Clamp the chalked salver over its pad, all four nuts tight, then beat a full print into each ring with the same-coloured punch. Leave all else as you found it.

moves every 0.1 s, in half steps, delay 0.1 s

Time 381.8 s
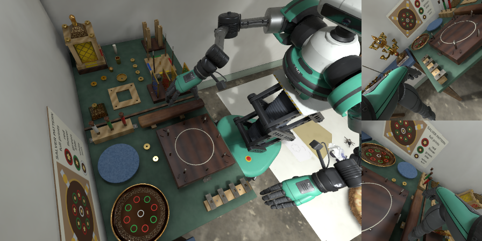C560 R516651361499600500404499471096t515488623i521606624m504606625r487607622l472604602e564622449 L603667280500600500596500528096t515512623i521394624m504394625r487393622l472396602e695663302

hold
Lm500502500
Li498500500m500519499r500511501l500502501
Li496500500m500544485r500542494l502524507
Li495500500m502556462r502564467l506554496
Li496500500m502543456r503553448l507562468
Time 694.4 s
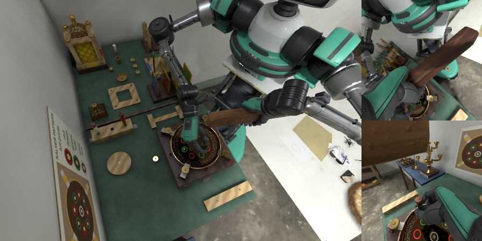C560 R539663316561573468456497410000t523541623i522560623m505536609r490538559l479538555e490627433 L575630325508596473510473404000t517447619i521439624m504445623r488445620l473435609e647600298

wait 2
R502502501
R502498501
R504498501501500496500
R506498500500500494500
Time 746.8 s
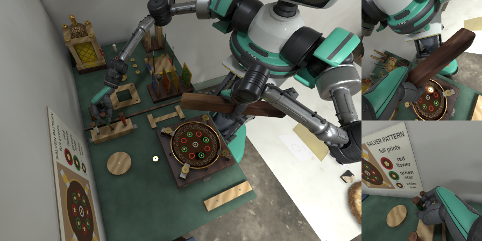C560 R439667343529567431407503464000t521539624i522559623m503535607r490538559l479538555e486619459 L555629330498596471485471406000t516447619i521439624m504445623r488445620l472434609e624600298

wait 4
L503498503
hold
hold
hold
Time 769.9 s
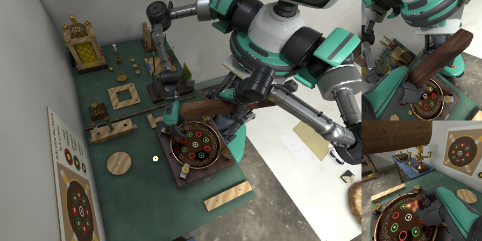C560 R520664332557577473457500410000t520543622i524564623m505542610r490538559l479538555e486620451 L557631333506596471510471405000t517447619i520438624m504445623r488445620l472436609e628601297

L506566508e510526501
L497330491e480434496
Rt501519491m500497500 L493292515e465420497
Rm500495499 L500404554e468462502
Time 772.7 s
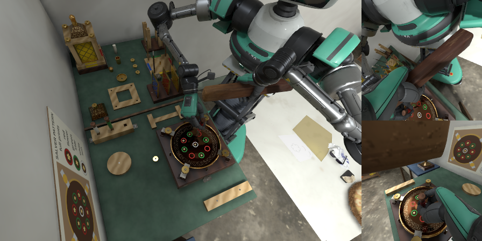C560 R538663342557578473456501410000t521552619i524564623m505535607r490538559l479538555e487623455 L574631350507596472508472404000t517447619i520438624m504445623r488445620l472436609e636601297

Rt502507496m499507502
R495494503500502500500t504507496m499506500 L500496500
R484484503502504501500t502506496m501507502 L501496498502502501500
R467466504504506501500t501506497m500508506 L499496496500504500500
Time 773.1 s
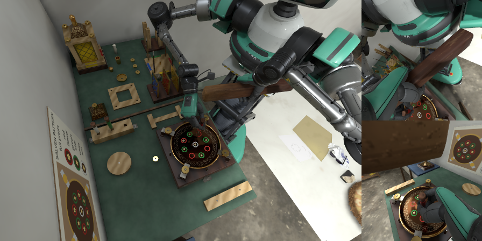C560 R538663342557578473456501410000t522553618i525565624m505538606r490538559l479538555e487623456 L574631350507596472508472404000t517447619i520438624m504445623r488445620l472436609e636601297

R448446506504510501500m499508507e490460518 L498496493500508500500
R426442510503514503500 L497496489500510500500e500494500
R410454513505516504500 L496494486500512500500
R399472514508518502500m500499502 L495494484500516500500
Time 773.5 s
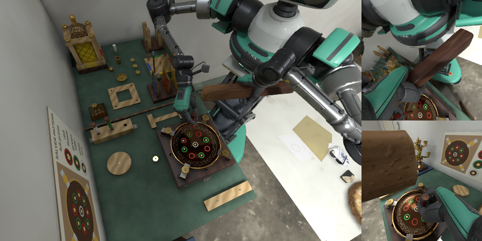C560 R527654343554579471450503414000t522554618i524564623m505541609r490538559l479538555e486617459 L574631349506596472504472404000t517447619i520438624m504445623r488445620l472436609e636600297

R392488516510520503500m500495500 L495494482500518500500
R410496513508516502500m500494500 L497494484500516500500
R453500508m500495499
R489500501m499500500 L501496498
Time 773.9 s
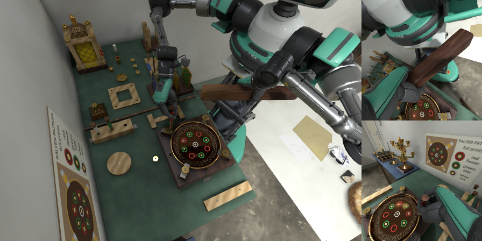C560 R507651345549582469439507421000t523554618i524564623m506536609r490538559l479538555e486612465 L573630345503596471493472404000t517447619i520438624m504445623r488445620l472436609e635600297

Rt499506497m499505502
Rm499506501
Rm500506501
R497498501t498507497m501507503 L500496500500502500500l501501500
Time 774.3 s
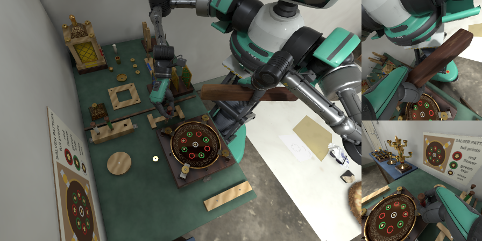C560 R505651345548582469439507421000t523553619i524563623m504534605r490538559l479538555e486612465 L573630345503596471492471405000t517447619i520438624m504445623r488445620l472436609e635600297

R487498502500502500500m501508506 L499496496500506500500
R471496505502506501500t499506497m501509509 L497496491500510500500
R454496506504510501500 L497496489500510500500
R465496506 L500496494500508500500
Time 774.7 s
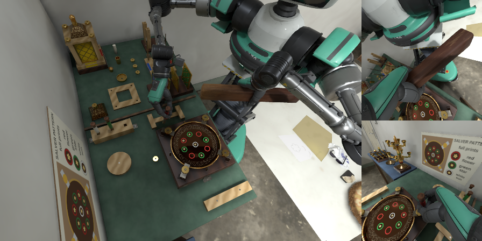C560 R503651346548582469437507422000t523553619i524564623m504536604r490538559l479538555e486612465 L572630343502596471488471405000t517447619i520438624m504445623r488445620l473436609e635600297

R484498503t497506496m502509508 L501496498
hold
Rt496506496
R497498501t495507496m502509508
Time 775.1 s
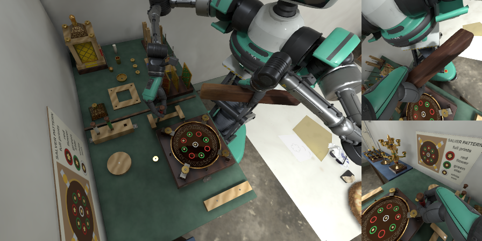C560 R498650346547583468435508425000t523553619i524564624m503536606r490538559l479538555e486611466 L572630342501596471485471406000t517447619i520438624m504445623r488445620l473436609e634601297

R487498502500502500500 L501496498500502500500
R469496505501506503500 L499496496500504500500
R453496508503510503500 L499496496502504501500
R447496508503510503500 L499496497501504503500
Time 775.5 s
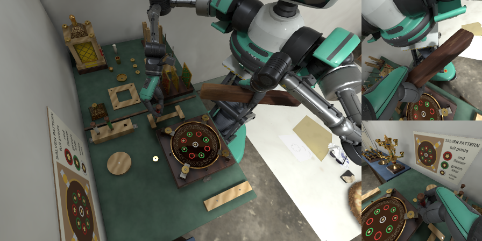C560 R494650346545583468433508426000t521553619i524564624m504536606r490538559l479538555e486611466 L572630342500596471483471406000t517447619i520438624m504445623r488445620l473436609e634601297

R458496506501508503500
R469496505501506503500
R473496504501506503500
R458496506502508501500
